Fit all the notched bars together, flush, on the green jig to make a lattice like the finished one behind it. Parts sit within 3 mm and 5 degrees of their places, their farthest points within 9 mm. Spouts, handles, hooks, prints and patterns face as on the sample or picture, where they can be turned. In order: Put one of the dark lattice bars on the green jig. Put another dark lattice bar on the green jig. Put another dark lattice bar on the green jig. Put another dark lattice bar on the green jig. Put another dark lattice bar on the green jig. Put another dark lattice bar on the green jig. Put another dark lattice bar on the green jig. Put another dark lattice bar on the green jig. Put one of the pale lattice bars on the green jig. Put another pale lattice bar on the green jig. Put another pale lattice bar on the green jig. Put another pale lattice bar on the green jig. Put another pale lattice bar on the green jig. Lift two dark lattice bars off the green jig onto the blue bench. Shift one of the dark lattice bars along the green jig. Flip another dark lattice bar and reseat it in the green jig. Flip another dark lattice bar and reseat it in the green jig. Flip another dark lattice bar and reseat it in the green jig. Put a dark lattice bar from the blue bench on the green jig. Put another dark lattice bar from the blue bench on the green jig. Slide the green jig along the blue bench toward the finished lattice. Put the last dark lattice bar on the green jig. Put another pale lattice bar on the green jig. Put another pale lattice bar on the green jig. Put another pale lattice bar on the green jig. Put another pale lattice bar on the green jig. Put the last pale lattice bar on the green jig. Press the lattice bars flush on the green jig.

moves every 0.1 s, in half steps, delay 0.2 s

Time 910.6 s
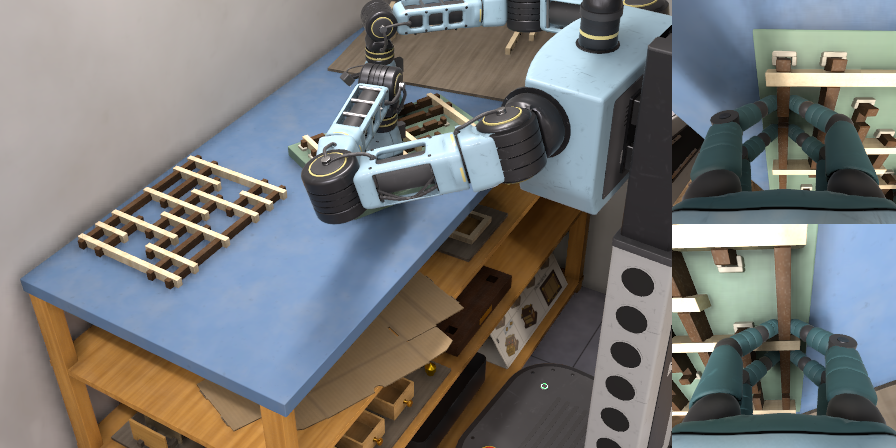C537 R508770700500600500450500587005t519490630i519511630m481512630r481490630e585714705 L507770635499600501449499586005t519510630i519489630m481489630r481510630e487719561

R488500456500472500500 L550502466500472500500
R488500456499474502500 L549502467498472499500
R489500457499474502500 L547502471498474499500
R490500460499476502500 L546502473498476499500
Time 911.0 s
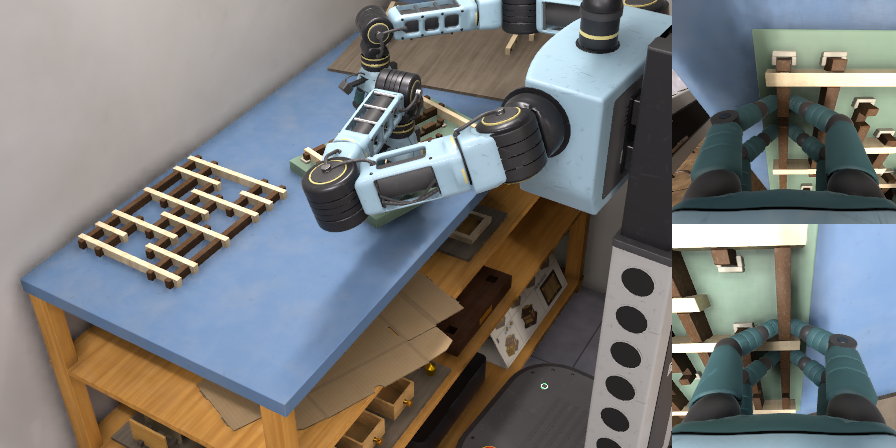C537 R506770694500600501438500578005t519490630i519511630m481512630r481490630e582713703 L515770630499600502437498577005t519510630i519489630m481489630r481510630e487720558

R492500461500476500500 L544502476498478499500
R492500464500478500500 L542502479501478498500
R493500467500480500500 L538502482501480498500
R493500470501482503500 L534502484500482500500
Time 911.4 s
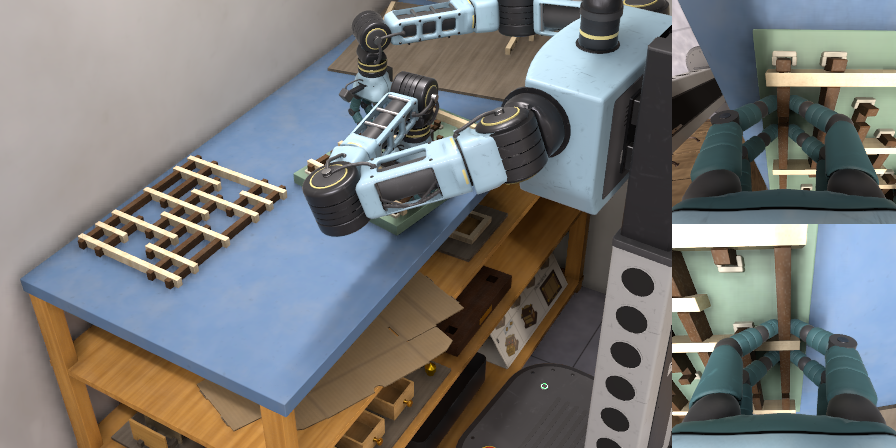C537 R504770688500600500428500569005t519490630i519511630m481512630r481490630e580713701 L521770625499600501427499569005t519510630i519489630m481489630r481510630e488721557

R494500472501486503500 L529502488498486499500
R496500476499488502500 L525502490498488499500
R496500481500490500500 L520502491
L516502494501492498500
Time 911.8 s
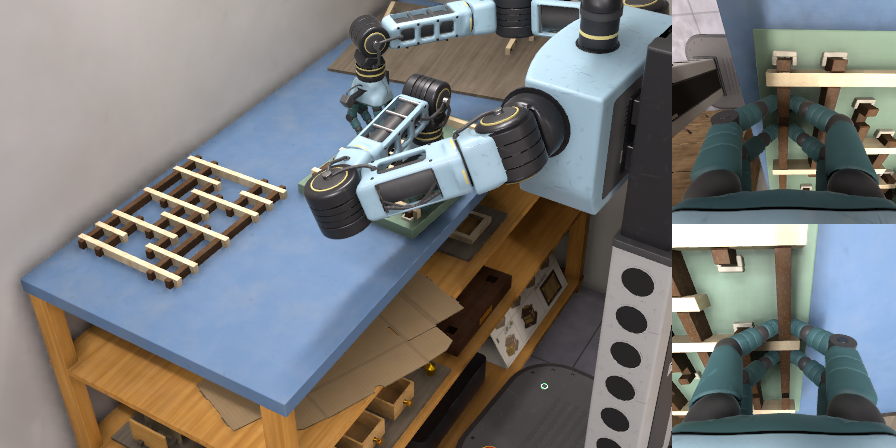C537 R503770684500600500421500562005t519490630i519511630m481511630r481490630e578713699 L526770623499600501421499561005t519510630i519489630m481489630r481510630e488723557

R498500489
hold
hold
hold
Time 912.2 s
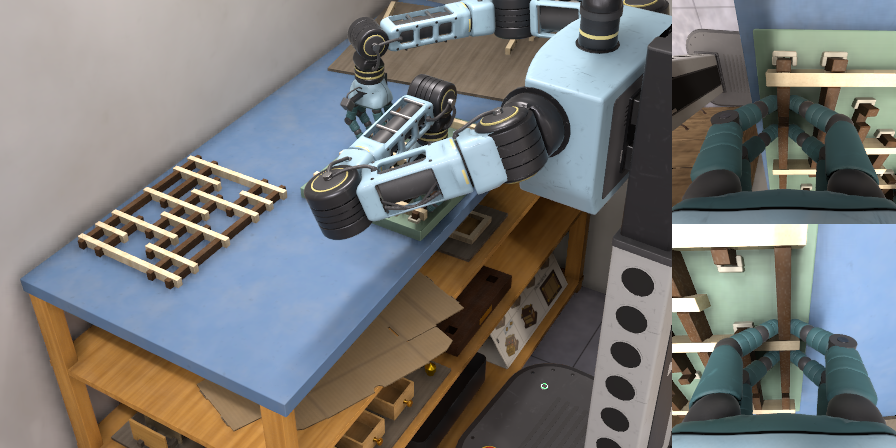C537 R503770682500600500419500559005t519490630i519511630m481512630r481490630e577713698 L528770622499600501418499558005t519510630i519489630m481489630r481510630e488723557

hold
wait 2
B500502500
B500504500
B500505500
